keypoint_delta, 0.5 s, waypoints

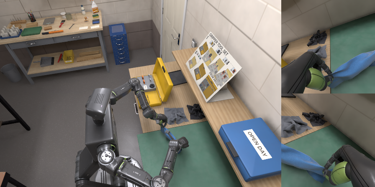R 217 1289 669, -12 97 19, 86 0 51, 0, tips 16 39 122, 17 52 123, 7 45 63, -10 43 56, -22 42 51. L 115 1287 832, 12 97 -19, -87 1 -50, 0, tips 16 -39 123, 16 -54 124, 7 -44 65, -10 -42 58, -21 -41 52. Base. Camera 1397, -4 73 68, 100 6 0

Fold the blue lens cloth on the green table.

R478521488497500498504500503t500507498i501493497m500500500r500500500l501500500 L480522488t500497499i500503499m500500500r500500500l500500500
